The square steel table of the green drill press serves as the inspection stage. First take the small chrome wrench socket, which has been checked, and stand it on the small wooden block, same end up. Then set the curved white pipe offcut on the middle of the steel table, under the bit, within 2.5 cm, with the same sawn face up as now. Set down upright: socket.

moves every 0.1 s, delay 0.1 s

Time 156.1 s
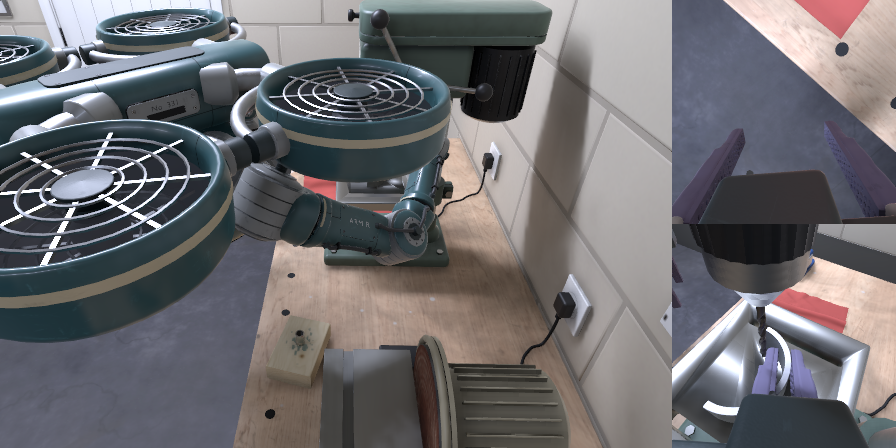C535 R527626489467558575592500540011e527608395 L448658513500600500569500428080e393597503

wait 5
R500501499
hold
hold
R500501500500500500516
hold
hold
R500501500
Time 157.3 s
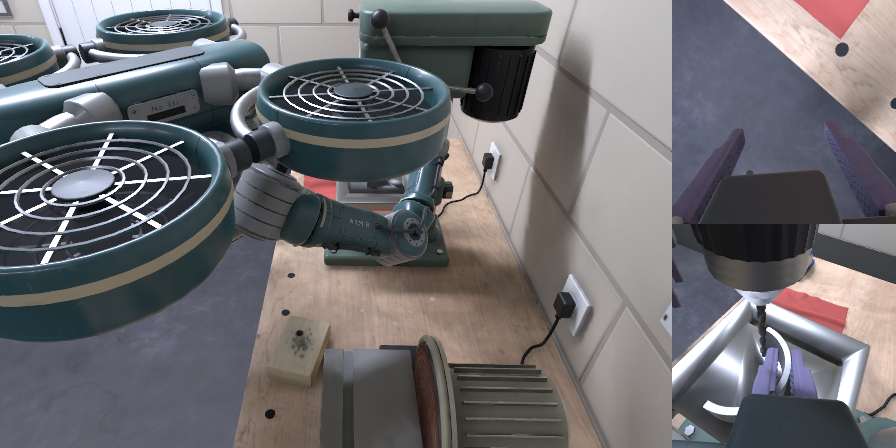C535 R527626488467558575592500540014e527609394 L448658513500600500569500428080e393597503

hold
hold
hold
R502495495
R505489487
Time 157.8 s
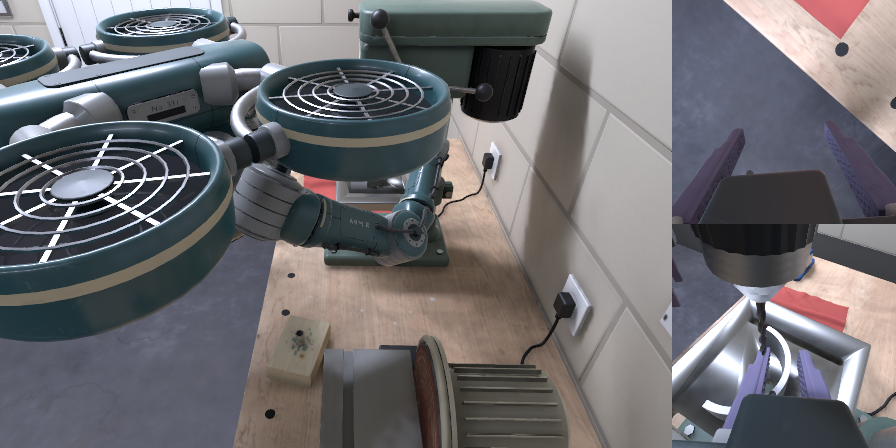C535 R528626488467558575592500540027e527609394 L448658513500600500569500428080e393597503

R506480477500499500500
R506471470500497500500
R505468468500496500500
R506471471500496500500
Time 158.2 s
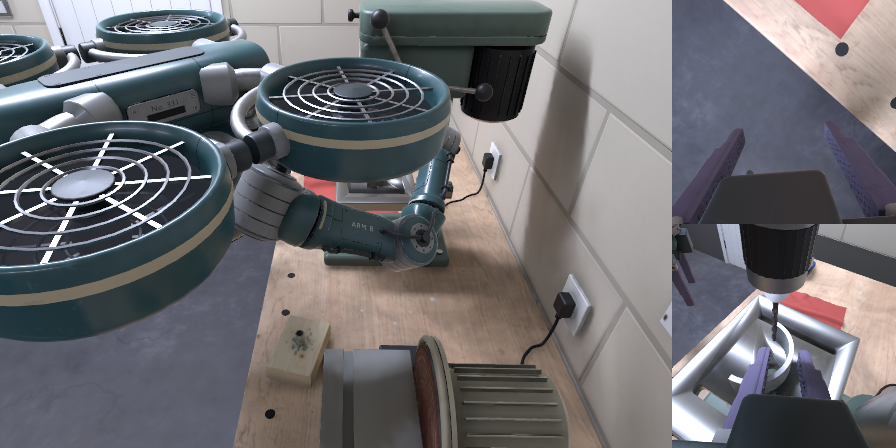C535 R530618479466558574591500542027e530607389 L448658513500600500569500428080e393597503

R516481474501497501500
R529492476501499501533
R536502478500501500500
R536507481499502500500
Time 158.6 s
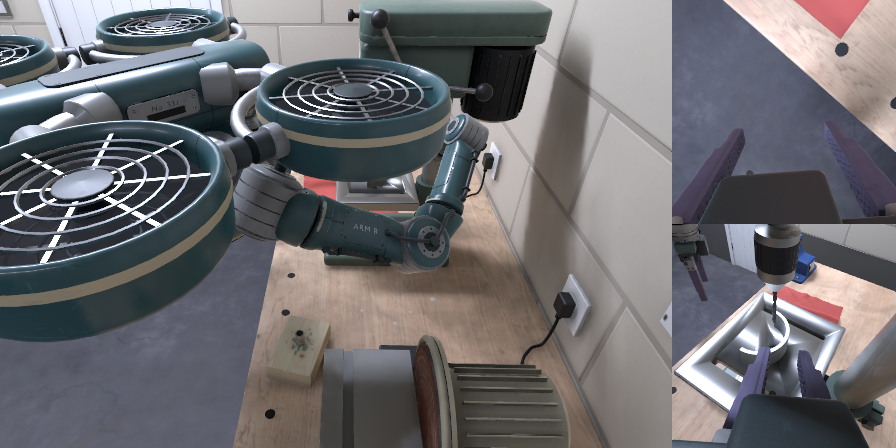C535 R540612468464557574590500544027e533602382 L448658513500600500569500428080e393597503

R531509485499503500500
R524508488500503500500
R514506493
R506503497
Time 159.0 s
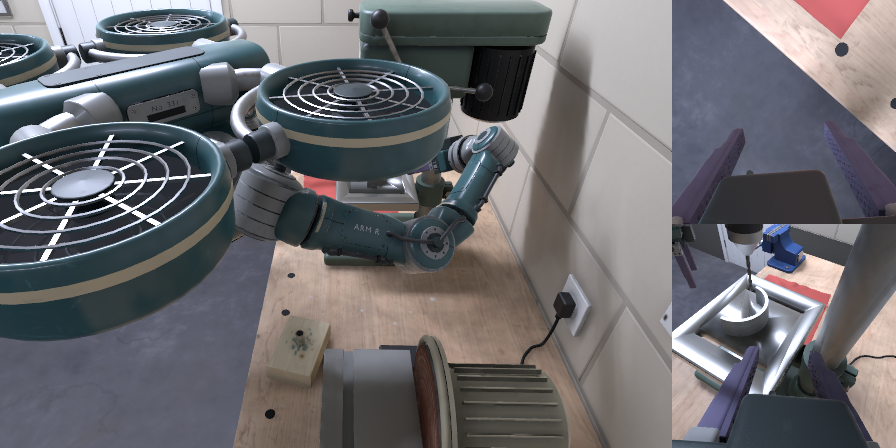C535 R549615463466557575591500541054e534601381 L448658513500600500569500428080e393597503

hold
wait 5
R500500501
hold
hold
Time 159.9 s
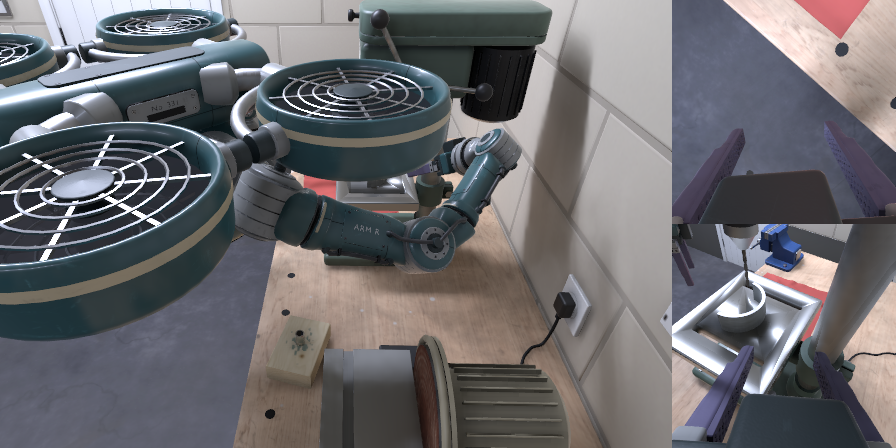C535 R550615463467557575591500541060e534601380 L448658513500600500569500428080e393597503

hold
hold
hold
hold
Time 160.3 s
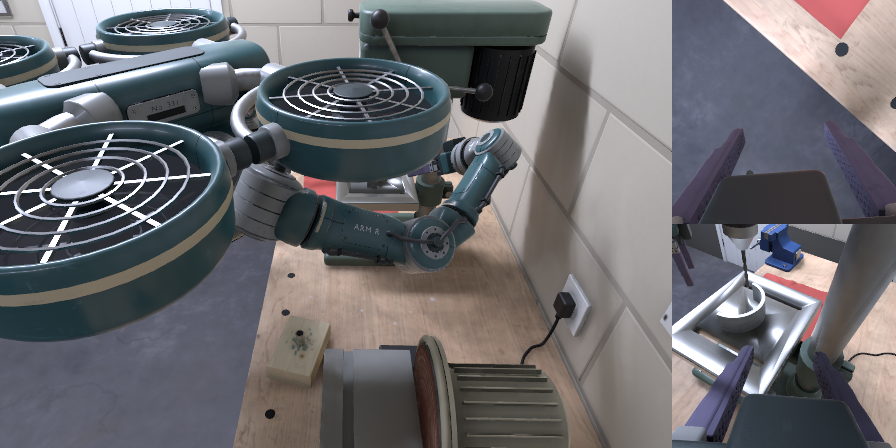C535 R550615463467557575591500541060e534601380 L448658513500600500569500428080e393597503

hold
hold
hold
